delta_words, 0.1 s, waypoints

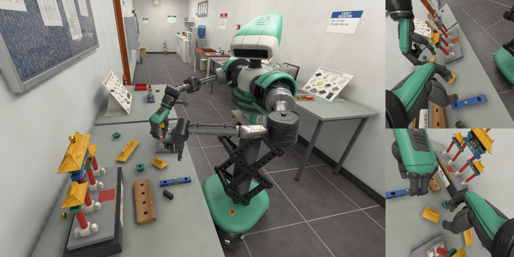R -144 495 792, 0 100 1, -64 1 -77, 31, tips 15 23 125, 23 70 125, 7 69 125, -10 40 66, -21 39 59. L -56 527 676, -1 100 1, 40 1 -92, 43, tips 15 -18 124, 24 -76 125, 6 -76 126, -10 -40 66, -22 -39 59. Base. Camera 672, 2 50 87, 100 -3 0

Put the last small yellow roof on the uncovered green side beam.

R left 12 down 75 near 26 tipnear 1 ccw 3 open 1t500500500r500500500l500500500 L right 9 down 54 near 25 tipnear 1 cw 9 close 1t500500500i500501500m500500500r500500499l500501499 B500500500
